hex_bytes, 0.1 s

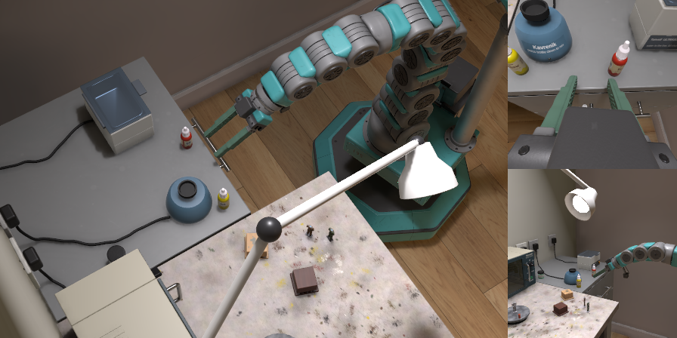R -59 1604 918, -71 62 -34, -43 0 91, 44. Camera 2403, 1 88 47, 100 -2 0

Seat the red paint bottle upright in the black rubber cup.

8028917FD80A8047EE71A
